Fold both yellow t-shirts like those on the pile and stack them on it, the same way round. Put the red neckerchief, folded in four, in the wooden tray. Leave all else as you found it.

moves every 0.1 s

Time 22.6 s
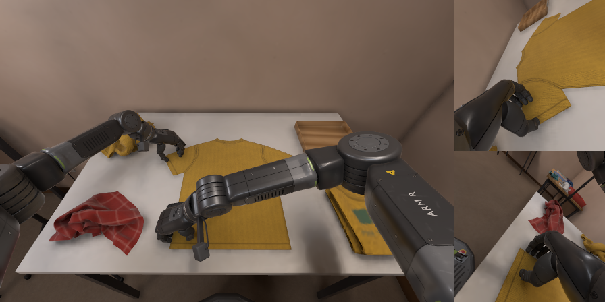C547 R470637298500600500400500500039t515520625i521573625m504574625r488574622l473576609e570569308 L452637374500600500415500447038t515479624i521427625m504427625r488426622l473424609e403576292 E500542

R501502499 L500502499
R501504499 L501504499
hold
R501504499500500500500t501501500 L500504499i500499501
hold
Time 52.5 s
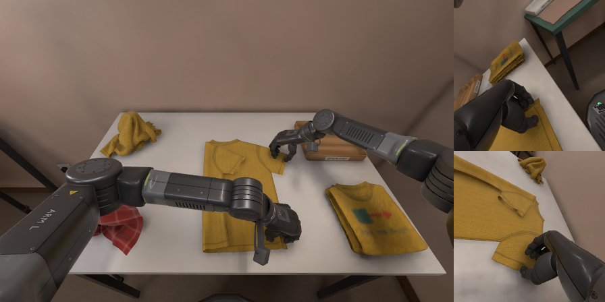C547 R555637373500600500413500549026t515526624i521566625m504567625r488566622l472569609e605567295 L540637297500600500400500495025t515474625i521434626m504433625r488433622l472431609e438583304 E500542

R496501500t500505500i500495500m500495500r500494500l500495500 L496501499t500495500i500506500m500505500r500505500l500505500
R496501500t500505500i500495500m500495500r500494500l500495500 Lt500495500i500506500m500505500r500505500l500505500
R497501500t500505500i500495500m500495500r500494500l500495500 L497501499t500495500i500506500m500505500r500505500l500505500
R497501500t500505500i500495500m500495500r500494500l500495500 L496501498t500495500i500506500m500505500r500505500l500505500
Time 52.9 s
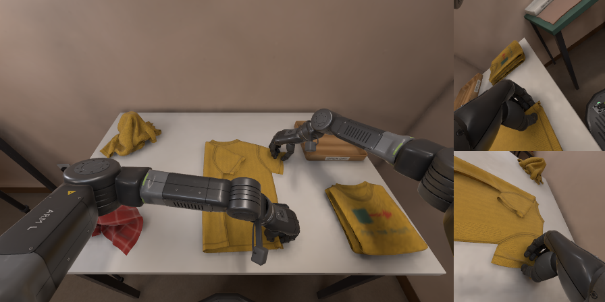C547 R554637373500600500413500549013t515532625i521559626m504560625r488557622l472562609e604568295 L539637297500600500400500495012t515468625i521442626m504440625r488440622l472439609e437583304 E500542

R497501500t500505500i500494500m500495500r500494500l500495500 L496501498t500494500i500506500m500505500r500505500l500505500
R497501501t500506500i500494500m500495500r500494500l500495500 L496501499t500494500i500506500m500505500r500505500l500505500
R497501500t500506500i500494500m500495500r500494499l500495500 L496501499t500494500i500507499m500505500r500505500l501505500
Rt500507499i500493499m500495500r500495499l500495500 Lt500493499i500508498m500506499r500505500l501505500
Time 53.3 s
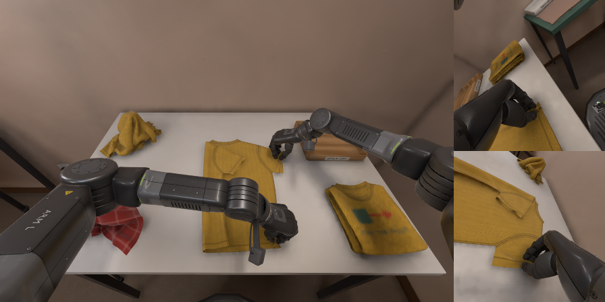C547 R553637374500600500413500549003t515536625i521554626m504554625r488550622l472556609e603568296 L537637297500600500400500495002t515463625i521447626m504445626r488446622l472445609e435583304 E500542

R498501499t500508499i500493498m500495500l500495500 Lt500492499m500506499r500506500l500505500
Rm500494499l500495500 Lt500496499i500504499m500506499r500506500l500505500
Rt501512496i499493497m500497498 Lt501489497i499507498m500503499
Rt503528489i498485494m501493496 Lt503472489i498516494m501507496
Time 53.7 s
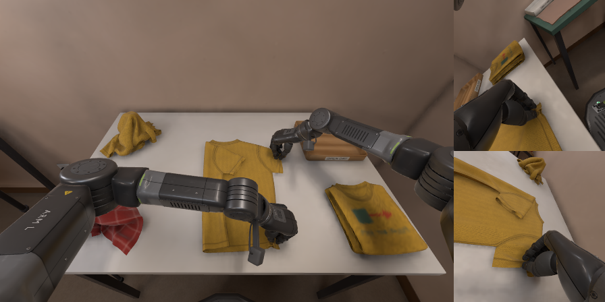C547 R553637374500600500413500549000t514537626i521551626m504550626r488547621l472550609e603568296 L537637297500600500400500495000t515463626i522448626m504449626r487452622l472451609e435583304 E500542

Rt506541478i497477489m501489494 Lt505459478i497523488m501510493
Rt507544475i497474487m501488493 Lt506455474i495525487m501512493
hold
Rm503489494 Li495526487
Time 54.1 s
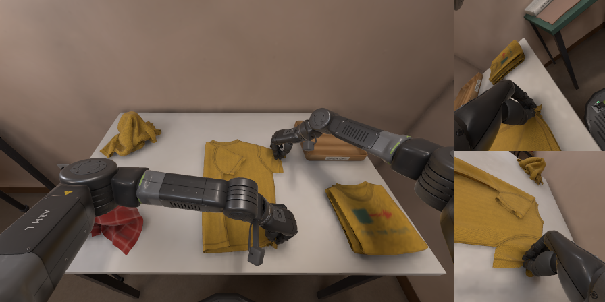C547 R553637374500600500413500549000t514540625i522550626m502549625r488547621l472549609e603568296 L537637297500600500400500495000t515459625i522448626m506449625r487453622l472451609e435583303 E500542

Rt507542475 Lt506458475
hold
hold
R498495499e500495501 L498499499
R496489499500499500500e501492500 L497496499
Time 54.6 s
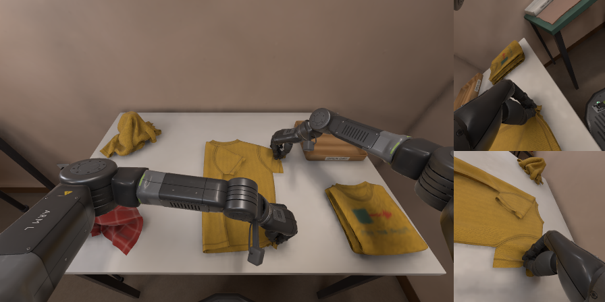C547 R553637374500600500413500549000t514541624i522550626m502550625r488547621l472549609e603567296 L537637297500600500400500495000t515460625i522448626m506449626r487453622l472451609e435583303 E500542

R494484499e501491501 L497494499
R494483499500499500500e500492501 L497492498
R494482499501498500500m503488494e500492501 L497491498
R495483499e500492501 L497491499
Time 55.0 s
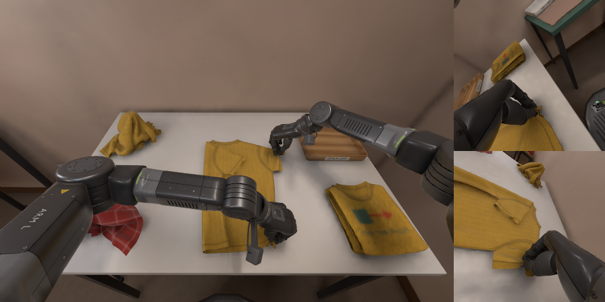C547 R551631374500600500412500548000t514541624i522550626m502550625r488547621l472549609e604563296 L536635297500600500400500495000t515460625i522448626m506449626r487453622l472451609e434582303 E500542

R495484499500499500500m502487493 L497492499
R495485499 L498493499
R496490499500499500500 L498496499
hold
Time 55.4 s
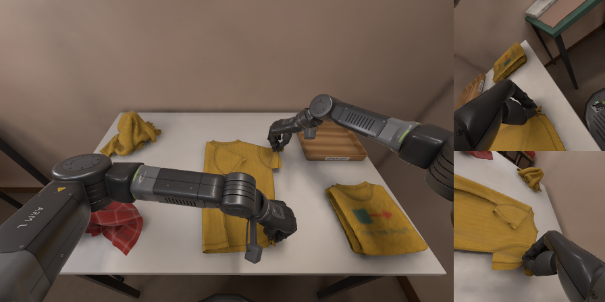C547 R549626373500600500411500546000t515541625i522550626m504550626r488547621l472549609e604561296 L535632297500600500400500495000t515460625i522448626m506449626r487453622l472451609e433580304 E500542

L499499499
hold
hold
hold
hold
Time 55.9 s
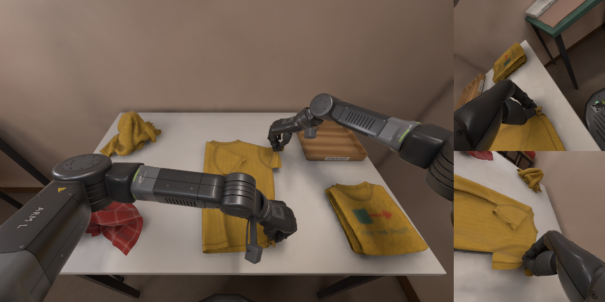C547 R549625374500600500411500546000t515541624i522550626m504550626r488547621l472549609e604561296 L535633297500600500400500495000t515460625i522449626m506449626r487453622l472451609e433580304 E500542

hold
hold
hold
hold
hold
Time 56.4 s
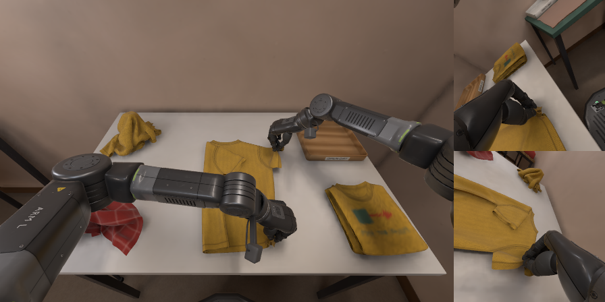C547 R549625374500600500411500546000t515541624i522550626m504550626r488547621l472549609e604561296 L535632297500600500400500495000t515460625i522448626m506449626r487453622l472451609e433580304 E500542

L499499499
hold
hold
hold
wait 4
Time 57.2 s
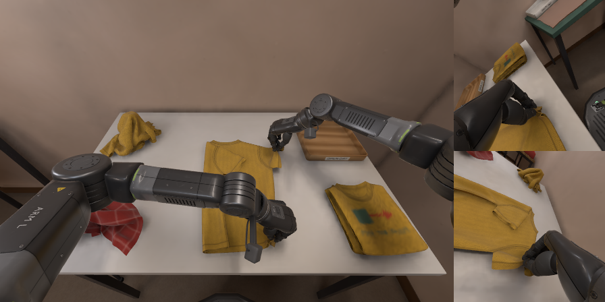C547 R549625374500600500411500546000t515541624i522550626m504550626r488547621l472549609e604561296 L535632297500600500400500495000t515459625i522449626m506449626r487453622l472451609e433580304 E500542

hold
hold
hold
hold
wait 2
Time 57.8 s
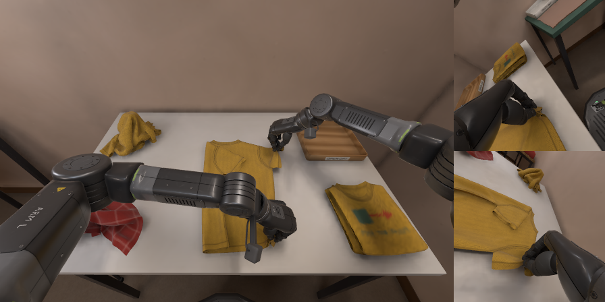C547 R549625374500600500411500546000t515541624i522550626m504550626r488547621l472549609e604561296 L535632297500600500400500495000t516459625i522449626m506449626r487453622l472451609e433580304 E500542

hold
hold
hold
hold
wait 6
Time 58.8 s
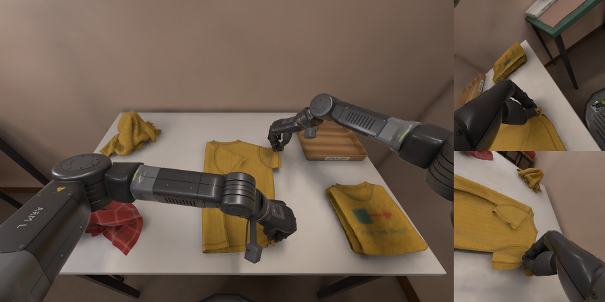C547 R549625374500600500411500546000t515541624i522550626m504550626r488547621l472549609e604561296 L535632297500600500400500495000t515459625i522449626m506449626r487453622l472451609e433580304 E500542

hold
hold
hold
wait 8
R497495499500499500500 L499498499500500499500
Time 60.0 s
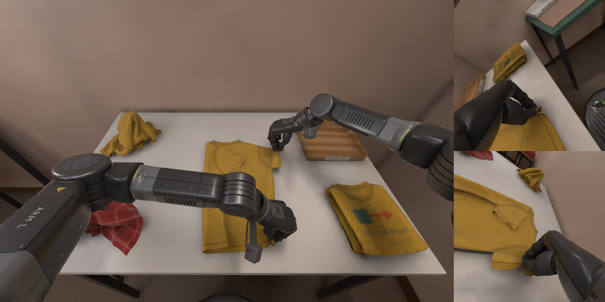C547 R549625374500600500411500546000t515541624i522550626m504550626r488547621l472549609e604561296 L535632297500600500400500495000t515459625i522449626m506449626r487453622l472451609e433580304 E500542

R494490499500498500500 L498497499
R489485499500496500500 L498495499500500498500
R486483499500494500500 L497494499501500497500
R483483499500493500500 L496495499501500497500
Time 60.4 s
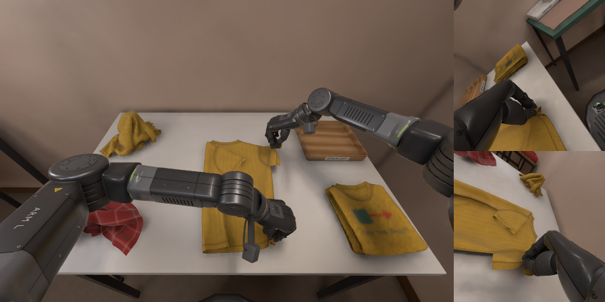C547 R545621373499600500409500541000t515541624i522550626m504550626r488547621l472549609e602559298 L535631297502600500400502495000t515459625i522449626m506449626r487453622l472451609e432580304 E500542

R481484499500492500500 L496495499500500496500
R478488499500492500500 L496496499500500496500
R477493499500491500500 L495497499500500496500
R475498499500491500500 L494498499500500496500
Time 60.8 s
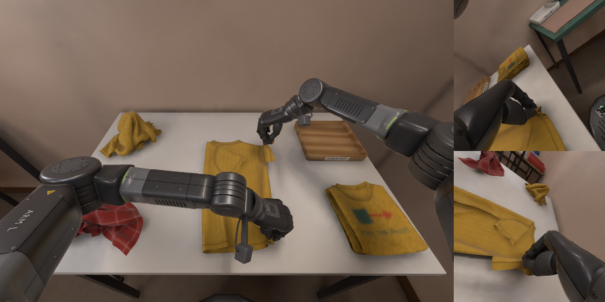C547 R538616374499600500405499530000t515542624i522550626m503550626r488547621l472549609e596559301 L534630297507600501400507495000t515459625i522449626m506449626r487453622l472451609e428581302 E500542

R474501498500491500500e479501510 L492499500500500495500
R474503498500491500500e477501510 L492499499500500495500
R475504499501492500500 L493500499501500496500
R476508498501492500500 L494501498501500496500
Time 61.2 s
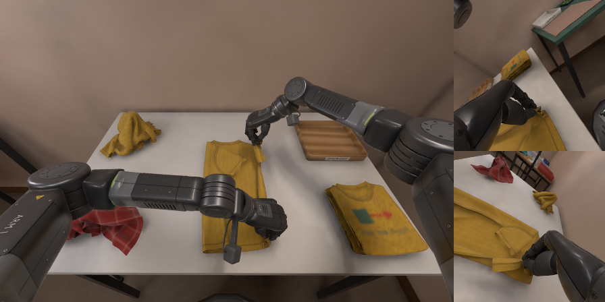C547 R527618373499600500402499518000t515542624i522550626m503550626r488547621l472549609e588559305 L532630297514599501401514495000t515459625i522449626m506449626r487453622l472451609e423583300 E500542

R479512497500492499500 L494503498500500496500
R480515498500492500500 L494504498500500495500
R481517498500493500500 L494505499500500495500
R482518498500493502500 L494506499500500496500
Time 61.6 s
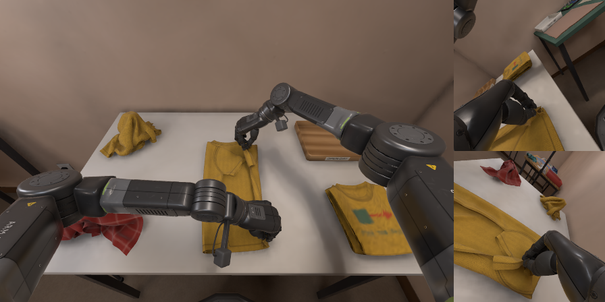C547 R519624373499600500400499507000t515542624i522550626m503550626r488547621l472549609e579564307 L529631297520598501402520495000t515459625i522449626m506449626r487453622l472451609e418586297 E500542

R484517498501494504500 L495506499500500496500
R486516498501494505500 L496505499501500497500
R488514498500495505500 L496505499501500497500
R491511499500496504500 L497503499
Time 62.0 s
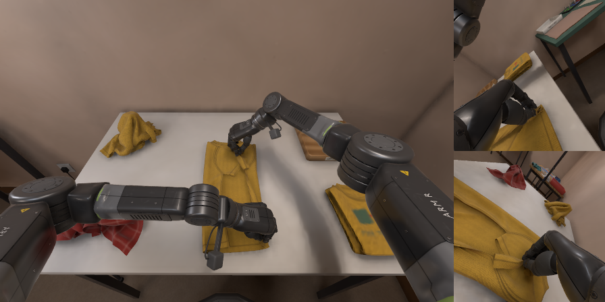C547 R514630372494600500400494500000t514542624i522550626m503550626r488547621l472549609e571570307 L528633297524597502403524495000t515459625i522449626m506449625r487453622l472451609e415588294 E500542

R494508499500498503500 L498503499500500498500
hold
hold
hold
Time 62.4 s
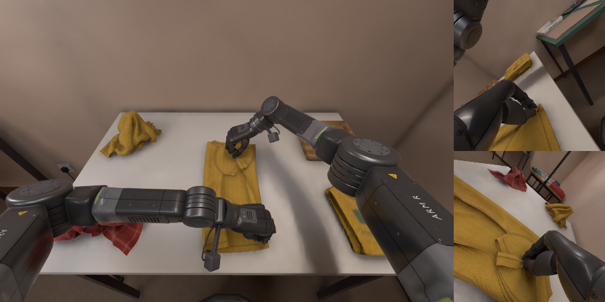C547 R512633372491600499400491497000t514542624i522550626m503550626r488547621l472549609e568572307 L527635297526596502404526495000t515459625i522449626m506449625r487453622l472451609e414588294 E500542

hold
hold
R500499499
hold
R501499499
L500500499
hold
R500499499
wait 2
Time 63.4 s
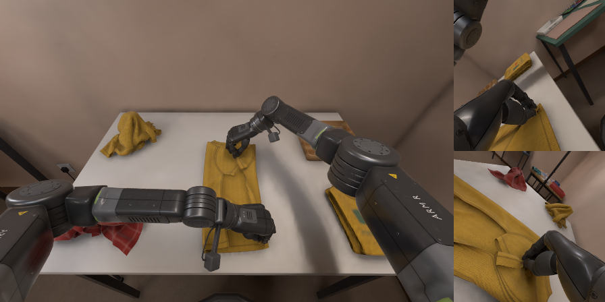C547 R512633373491600499400491497000t514542624i522550626m503550626r488547621l472549609e568572307 L527635297526596502404526495000t515459625i522449626m506449625r487453622l472451609e414588294 E500542

R496495499 L498497499
R492492499 L495496499e496493501
R488491499 L493496499
R488495498 L493497498
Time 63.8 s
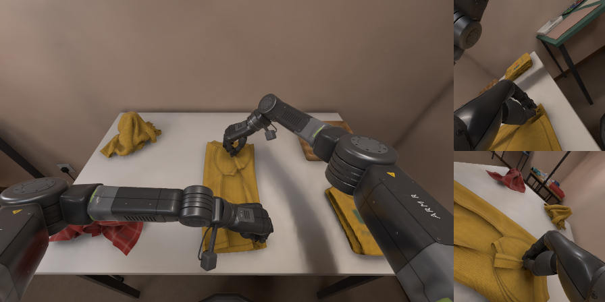C547 R508631373491600499400491497000t514542624i522550626m503550626r488547621l472549609e567571308 L525634297526597502404526495000t515459625i522449626m506449625r487453622l472451609e412587294 E500542

R489498498 L493498497
R490500499 L492499498
R489503499 L492501499
R489505498 L493502499
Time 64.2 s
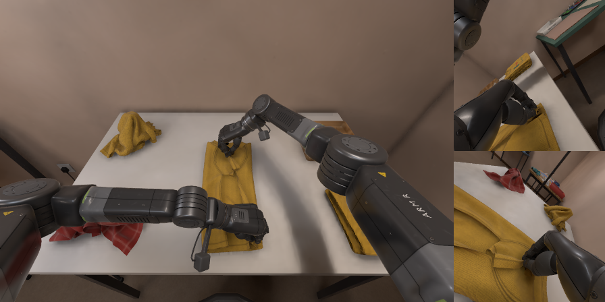C547 R504632373491600499400491497000t514542624i522550626m503550626r488547621l472549609e563571308 L522634296526596502404526495000t515459625i522449626m506449625r487453622l472451609e409586292 E500542

R493504499 L495502499
hold
hold
hold
hold
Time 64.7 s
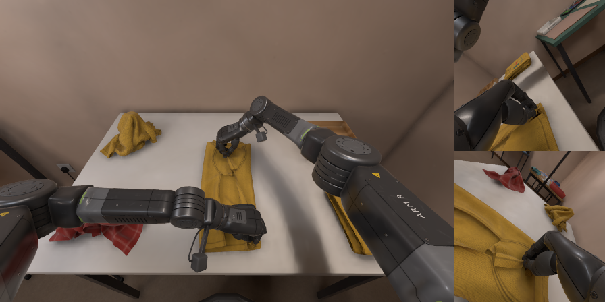C547 R503633373491600499400491497000t514542624i522550626m503550626r488547621l472549609e560572308 L521635296526596502404526495000t515459625i522449626m506449625r487453622l472451609e408586292 E500542

R500498499500500501500t506540476m502488493 L501499499500500503500t506458476
R499498499500500502500t504528485i497486493m501495496r499506501l499505501 L501498499500500506500t504470485i497515493m498505496r499494500l499494501
R499498498500500503500t502503497i499505499m501510500r500511501l499512501 L501498499500500508500t501496496i499495500m499491499r500487501l498487501
R499498498500500503500t501483500i499517500m501516500r498523502l499520501 L500498499499500508500t500515500i499483500m498481501r499479500l499480501
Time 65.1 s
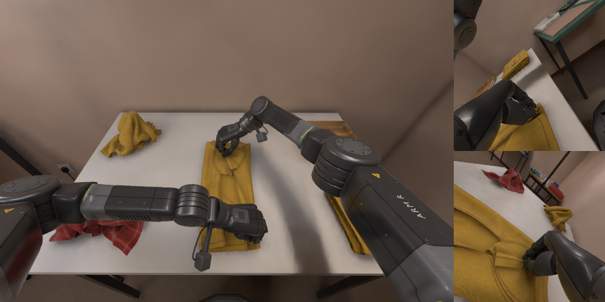C547 R502633373489599499401489497000t514543624i521553626m503553625r487552622l471554610e561572308 L521635296520598502402520495000t514459624i522446626m505447625r487448622l471446610e411584294 E500542

R500498499500500503500t501479500i500518500m501514499r500517500l501519499 L501498499499500507500t501519500i499482500m499483500r500485500l501481500
R499498499500500503500t501478501i500517499m501514500r501509499l502512499 L501498499500500507500t500521501i499483498m499487500r501492499l502488499
R499498499500500503500t500491500i500507499m501507500r501505499 L501498499500500508500t500509500i500493499m500496500r501494499
R499498498500500503500t500499501i500501500 L500498499500500508500t500502500i500499499
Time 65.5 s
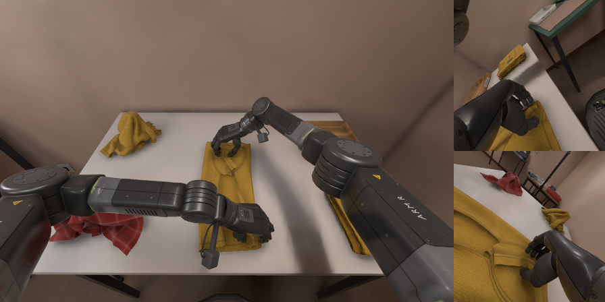C547 R502633373485599499401485497035t515521624i521572625m504570625r488568622l473572609e561573307 L521634296509600501401509495035t515478624i521428625m504429625r488433622l473428609e415582297 E500542

R500498498500500503500 L500498500500500507500
R500498499501500503500 L500498499500500507500i500502500
R499498499501500503500t500501500 L501498499500500508500t500499500
R499498499500500503500 L501498499500500507500
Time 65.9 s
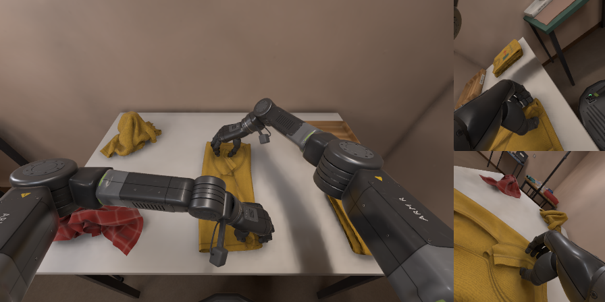C547 R501632373480598500402480497033t515523625i521570626m504570625r487571622l473572609e562574307 L521634296499600501400499495033t515477624i521430625m504429626r488429621l473428609e420579300 E500542

R499498498 L501499499499500505500
L500499499
hold
hold
